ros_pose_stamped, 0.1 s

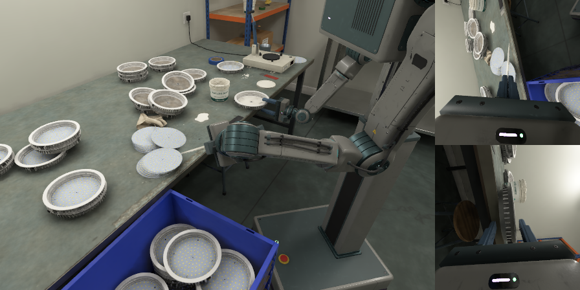R 145 -504 765, 70 -71 0, 0 0 100, 50. L 511 36 948, 21 -77 -60, -16 58 -80, 1. Camera 607 657 1412, -15 -79 -59, -98 19 -1
right_pose: {position: {x: 0.1453, y: -0.5038, z: 0.7651}, orientation: {x: 0.654, y: 0.268, z: 0.270, w: 0.653}}
right_gripper: {position: 0.0499}
left_pose: {position: {x: 0.5110, y: 0.0360, z: 0.9477}, orientation: {x: -0.118, y: 0.887, z: -0.443, w: 0.057}}
left_gripper: {position: 0.0014}

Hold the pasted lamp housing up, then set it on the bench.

right_pose: {position: {x: 0.1449, y: -0.5038, z: 0.7653}, orientation: {x: 0.655, y: 0.268, z: 0.270, w: 0.653}}
left_pose: {position: {x: 0.5108, y: 0.0362, z: 0.9480}, orientation: {x: -0.118, y: 0.887, z: -0.444, w: 0.058}}
left_gripper: {position: 0.0004}
